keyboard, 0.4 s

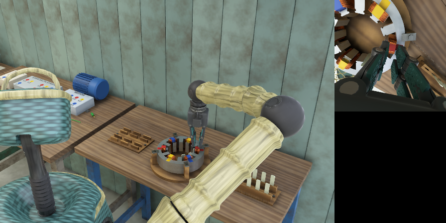R 118 878 1287, 0 100 0, 98 0 -19, 16. Camera 1007, 0 50 87, 100 1 0

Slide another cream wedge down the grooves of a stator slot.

> d35 r7 s21 q16
